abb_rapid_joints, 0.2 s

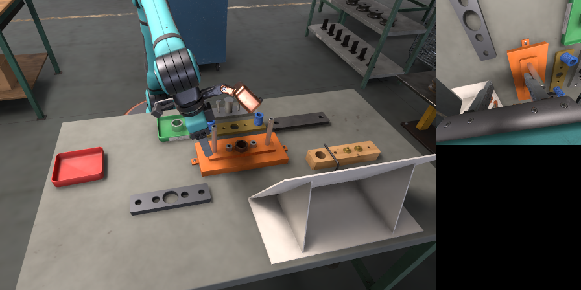R joints -21 12 85 15 82 -88, 720 312 148, -7 24 -97, -96 -29 0, 66. Camera 1274 381 668, -72 -5 -69, -8 100 1
MoveAbsJ [-21.0,12.1,85.1,14.7,81.6,-87.7], vmax, fine, tool0;
g_MoveTo 65.9;

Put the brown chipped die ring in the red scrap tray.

MoveAbsJ [-26.1,9.5,87.1,14.8,81.1,-82.6], vmax, fine, tool0;
